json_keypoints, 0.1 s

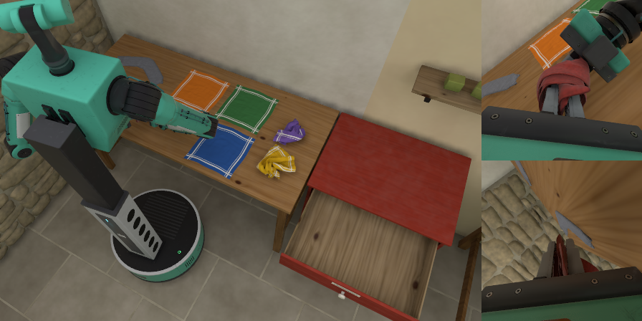R 438 120 887, 35 88 -32, -48 -13 -87, 15. L 390 123 921, 81 -46 -36, -59 -58 -56, 10. Base. Camera -537 -849 2385, 48 20 -85, 34 -94 -4
{"right": {"points": [396.2, 14.0, 925.6, 446.3, 121.9, 902.2, 429.6, 117.6, 872.2]}, "left": {"points": [292.5, 178.5, 963.9, 380.8, 114.2, 912.1, 398.3, 131.7, 929.0]}, "base": [0.0, 0.0, 0.000]}

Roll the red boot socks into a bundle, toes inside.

{"right": {"points": [397.0, 12.3, 924.8, 446.2, 119.9, 899.6, 431.4, 116.0, 872.9]}, "left": {"points": [285.5, 182.4, 967.1, 373.7, 117.7, 915.2, 392.1, 136.3, 933.1]}, "base": [0.0, 0.0, -0.001]}
